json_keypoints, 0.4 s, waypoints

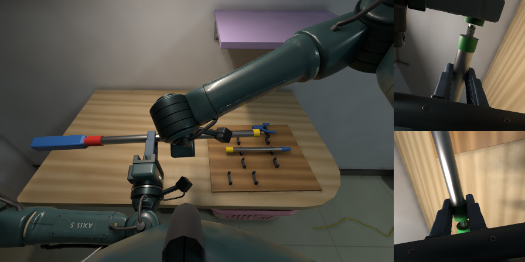R 434 7 176, 57 -6 -82, -82 -2 -57, 23. L 429 95 177, 99 1 17, 17 -2 -99, 21. Base. Head -3 46. Camera 110 -4 529, 70 -4 -72, -5 -100 0
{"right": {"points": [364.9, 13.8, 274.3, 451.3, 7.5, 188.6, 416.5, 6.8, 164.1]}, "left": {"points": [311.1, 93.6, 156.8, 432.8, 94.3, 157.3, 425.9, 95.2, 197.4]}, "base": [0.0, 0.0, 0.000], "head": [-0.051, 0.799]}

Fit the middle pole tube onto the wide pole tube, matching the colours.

{"right": {"points": [365.2, 24.5, 274.5, 442.1, 17.2, 182.0, 425.7, 16.9, 170.6]}, "left": {"points": [311.4, 93.5, 157.0, 431.4, 94.3, 167.6, 427.8, 94.7, 187.7]}, "base": [0.0, -0.1, 0.000]}
